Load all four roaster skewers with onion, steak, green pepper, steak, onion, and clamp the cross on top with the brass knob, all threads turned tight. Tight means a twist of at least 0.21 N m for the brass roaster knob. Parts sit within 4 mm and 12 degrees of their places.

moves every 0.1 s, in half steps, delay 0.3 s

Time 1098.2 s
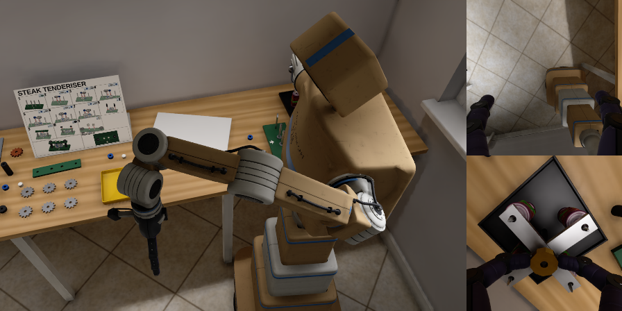C551 R594804605500600500457500410030t500476630i500523630e573742551 L458712357500600500492500600126t500575646i500426647e513649357

Ri500501500
hold
R501498498500498500500
R501498498500460500500
R501496498500414500500
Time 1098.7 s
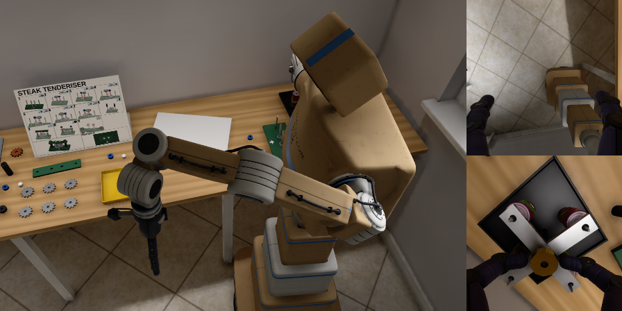C551 R594804605500600500457500410035t500473630i500525630e572742551 L458713357500600500493500600126t500575646i500426647e513649357

R502496497500392500500
R502496497500384500500
R502498497502382501500
R502498497502386501500
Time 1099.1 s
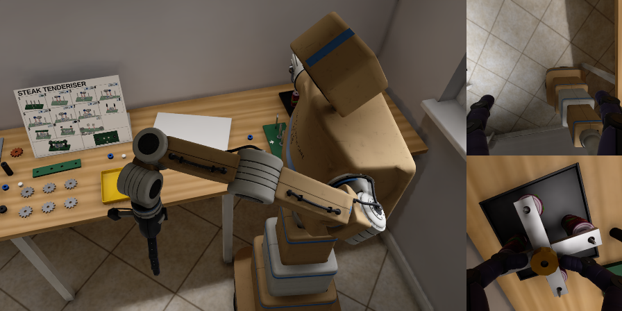C551 R594804605500600500497500400036t500473630i500526630e573744549 L458712357500600500493500600126t500575646i500426647e513649357

R502498497502386501500
R503496500502382501500
R503498500502386501500
R501498498502384501500
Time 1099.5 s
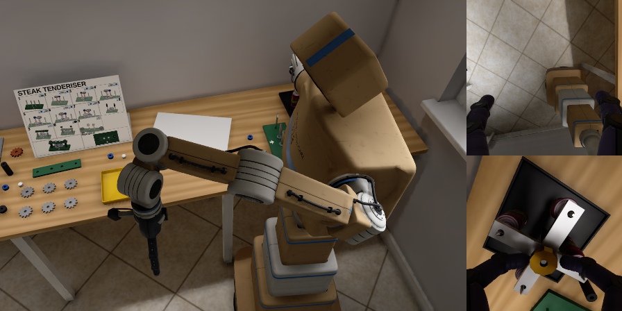C551 R594804605501600500576499435036t500473630i500526630e575748544 L458712357500600500492500600126t500575646i500426647e513649357

R502498497502384501500
R502496497502384501500
R504496498500382500500
R503496500500384500500
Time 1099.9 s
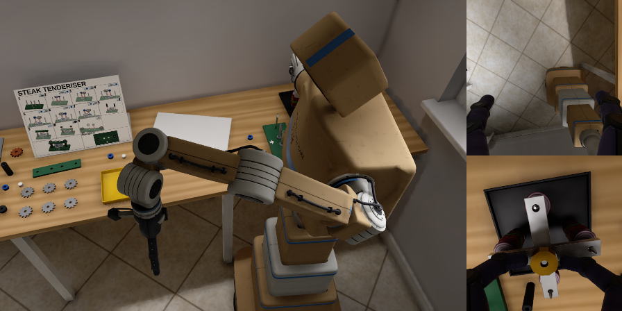C551 R594805605500600500596499527036t500473630i500526630e575750540 L458712357500600500492500600126t500575646i500426647e513649357

R501498498502384501500
R501498498502384501500
R501498498500382500500
R503496500500382500500
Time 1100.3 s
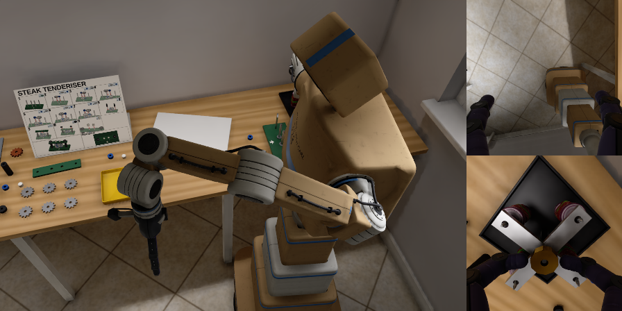C551 R594804605500600501541499591036t500473630i500526630e575751540 L458712357500600500492500600126t500575646i500426647e513649357

R503496500500386500500
R502498497500386500500
R502498497500384500500e512486518
R501496498500382500500
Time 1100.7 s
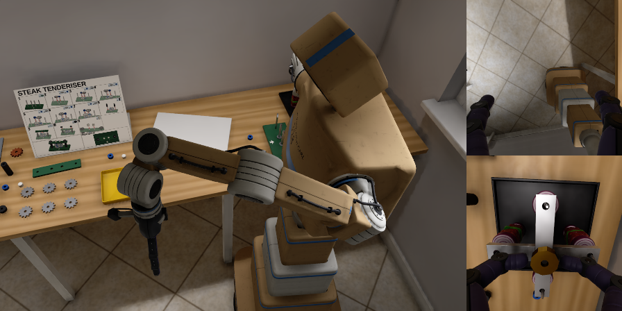C551 R594804605500600501455499589036t500473630i500526630e575750541 L458712357500600500492500600126t500575646i500426647e513649357

R503496500499386502500
R503496500499384502500
R502496497500386500500
R501496498500382500500
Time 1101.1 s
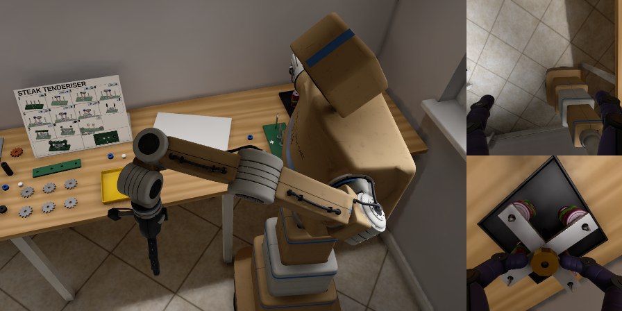C551 R594805605500600501402500522036t500473630i500526630e578747544 L458712357500600500493500600126t500575646i500426647e513650358

R502498497500382500500e524476514
R502496497500384500500e513488506
R501496498500384500500e503496502
R501496498500386500500t500504500i500497500e502498501
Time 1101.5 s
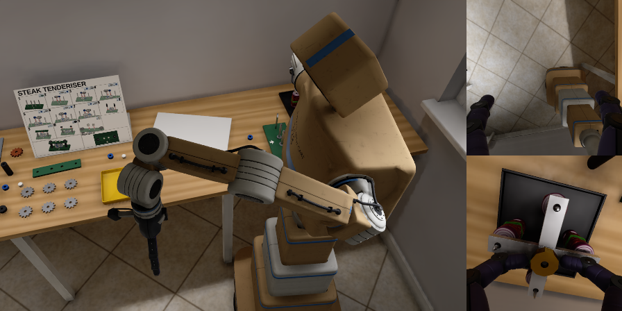C551 R594805605500600500421500439036t500473630i500526630e583742548 L458712357500600500493500600126t500575646i500426647e513650358

R502496497500424500500t500506500i500495500
R504496498500468500500
Rt500498500i500495500
Rt500499499i500498499
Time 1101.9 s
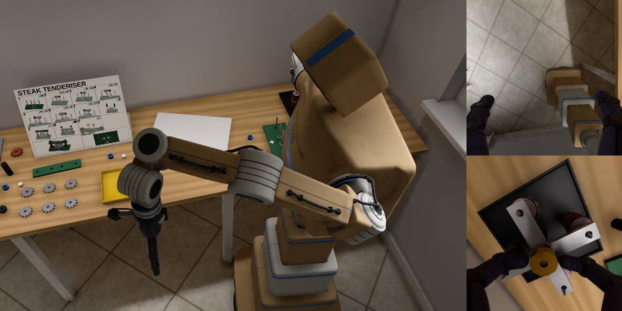C551 R594804605500600500481500402032t500475630i500524630e584741548 L458713357500600500492500600126t500575646i500426647e513650358

Rt500502498i500495497
Rt500502499i500497498
Rt500503500i500496499
hold
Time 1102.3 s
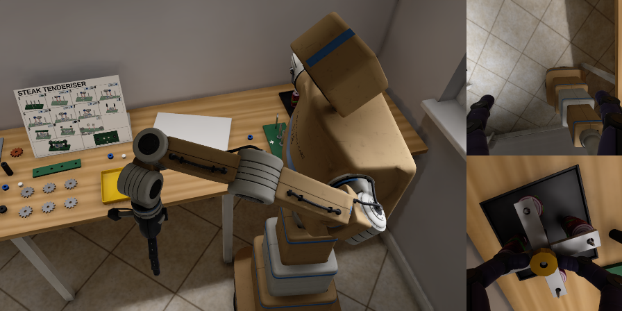C551 R594804605500600500487500401028t500476629i500521630e584741548 L458713357500600500492500600126t500575646i500426647e513650358

hold
R501498498500504500500t500502499i500495498
R501498498500540500500
R501498498500586503500
R501496498502610501500t500503499i500494498
R501496498500618500500i500493498
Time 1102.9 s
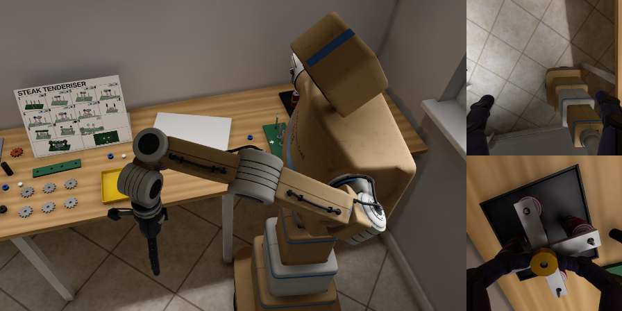C551 R594804605500600500482500402028t500477630i500521630e583742548 L458713357500600500492500600126t500575646i500426647e513650358

R501498498500618500500t500504498i500492497
R503498500500616500500
R503498500500618500500t500505498i500491496
R503496500500618500500i500490496
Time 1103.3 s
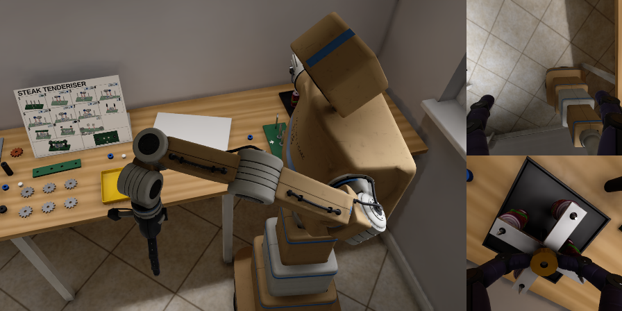C551 R594804605499600500416499446027t500477630i500521630e578747544 L457713357500600500492500600126t500575646i500426647e513650358

R503496500500618500500
R503498500500614500500
R503496500500618500500
R504496498500618500500
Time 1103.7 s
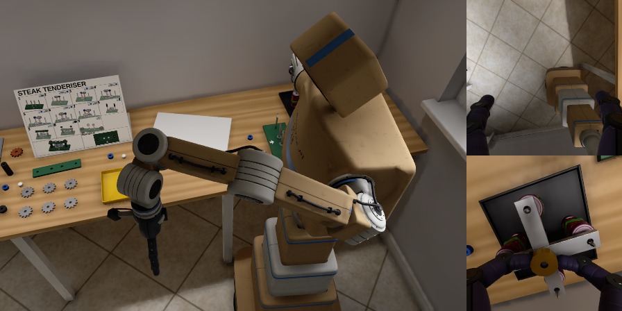C551 R594804605499600501402499521027t500478629i500521630e576749542 L457713357500600500492500600126t500575646i500426647e513650358

R504498498500616500500
R504498498500616500500
R505496496500618500500
R505496496499616502500
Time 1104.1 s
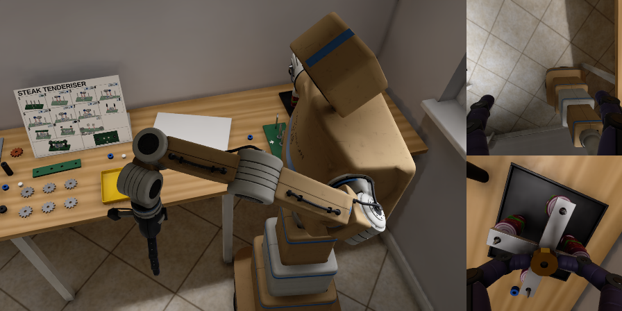C551 R594805605500600501464499593026t500478629i500521630e574751540 L457712357500600500492500600126t500575646i500426647e513649357

R505498496499618502500
R505498496500618500500
R505496496500616500500
R503498495498618499500
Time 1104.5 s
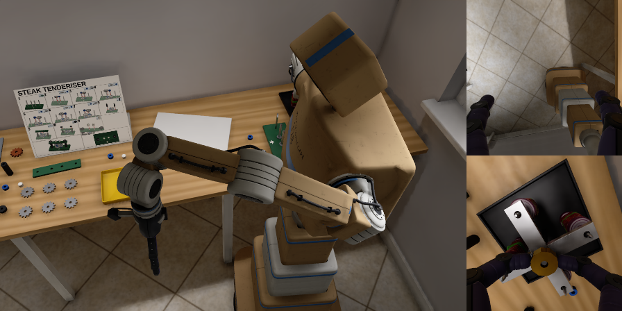C551 R594805605499600501550499587027t500478629i500521630e575751540 L457712357500600500492500600126t500575646i500426647e513649357

R503498495497616500500
R503498495499616502500
R502498497500616500500
R501498496498616499500
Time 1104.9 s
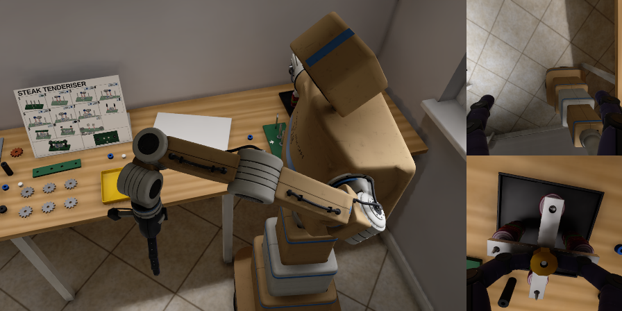C551 R594805605500600501596499527027t500478630i500521630e575749542 L458712357500600500492500600126t500575646i500426647e513649357

R501498496497616500500
R502496497497618500500
R501496496498616499500e489478526
R500498497498616499500e492488514
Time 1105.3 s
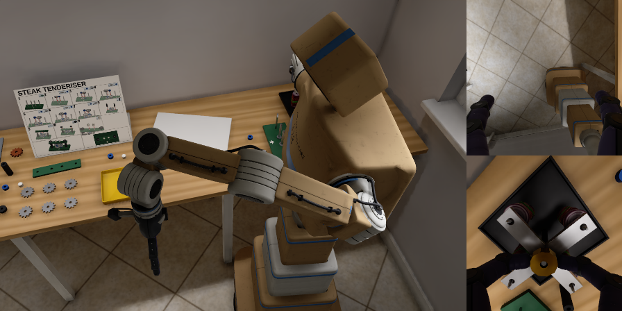C551 R594805605500600501575500434026t500477630i500521630e574745548 L458712357500600500493500600126t500575646i500426647e513650357

R500498497499616502500e497494505
R501496498499614502500e498496503
R501496498500578500500
R501496498498530499500
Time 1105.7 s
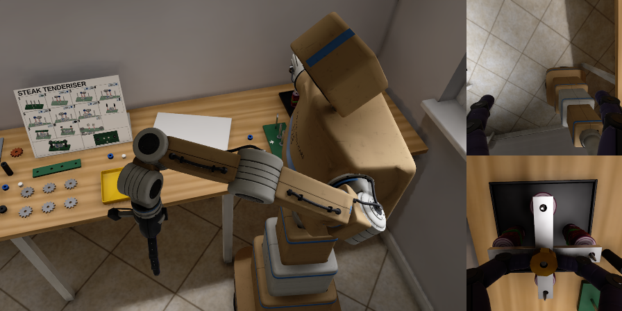C551 R594805605500600500497500400026t500477630i500521630e572742551 L458713357500600500493500600126t500575646i500426647e513650358

hold
hold
Rt500504498i500492497
Rt500502499i500497499
